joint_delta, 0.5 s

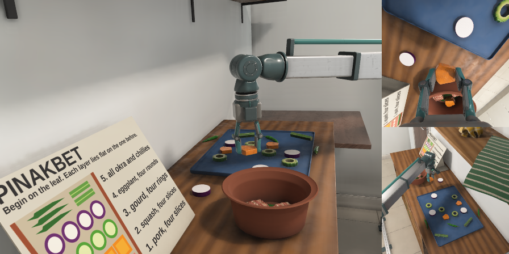R joints 47 95 193 193 0 -95 100, 623 -618 126, 0 0 -100, -55 84 0, 42. Torso joints 657. Base. Camera 1489 -303 447, -84 -48 -26, -48 87 -8

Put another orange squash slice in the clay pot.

R420502522522501497423498 B500500500
